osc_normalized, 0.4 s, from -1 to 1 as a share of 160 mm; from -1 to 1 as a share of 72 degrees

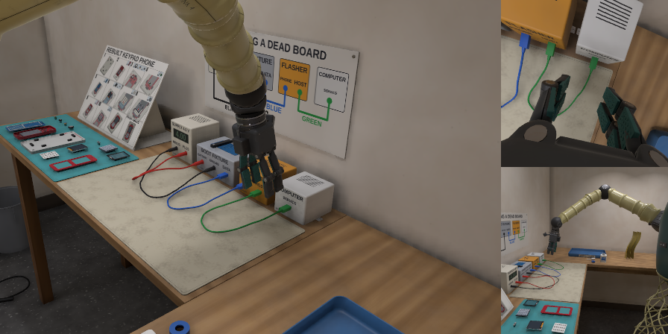R 837 -443 918, 17 -12 -98, -19 -98 9, 60. Camera 73 -952 1371, 74 53 -41, 59 -80 4

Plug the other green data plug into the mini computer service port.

[-0.339, 0.266, 0.185, -0.164, -0.207, -0.004, -0.43]
